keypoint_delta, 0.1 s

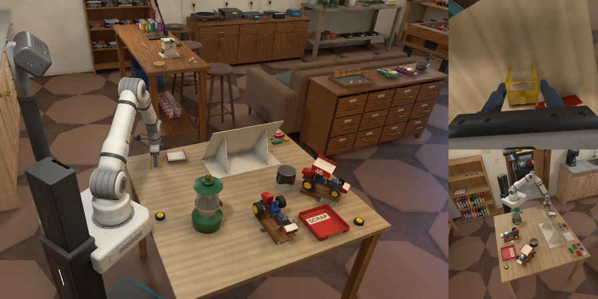R -323 1110 1590, 0 100 0, -11 0 99, 62. Base. Camera 1148, 3 54 84, 100 -5 0

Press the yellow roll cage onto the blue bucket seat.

R500504500 B500500500
